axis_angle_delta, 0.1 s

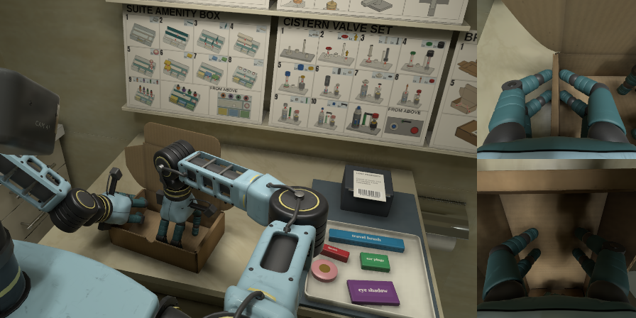R 492 -12 17, 0 0 -100, -99 16 0, 52, tips 19 -34 131, 19 34 131, -19 34 131, -19 -34 131. L 544 126 42, 81 -13 -58, -15 -99 1, 7, tips 19 11 128, 19 -12 129, -19 -13 128, -19 12 128. Base. Camera -146 -289 690, 82 18 -55, 24 -97 2

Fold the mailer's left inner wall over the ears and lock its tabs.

right position: 0.0 -0.1 -1.0; rotation: -0.57 -0.81 -0.15 0.3; gripper: 6.0; thumb: 0.0 -0.1 0.0; index: 0.0 0.7 0.1; middle: 0.0 -0.3 0.1; ring: 0.0 0.1 0.0
left position: 0.1 -0.2 -0.5; rotation: 0.01 -0.99 0.17 1.8; gripper: 0.9; thumb: 0.0 0.2 0.1; index: 0.0 0.1 -0.1; middle: 0.0 0.2 0.0; ring: 0.0 0.3 0.0
base: 0.0 0.0 0.0
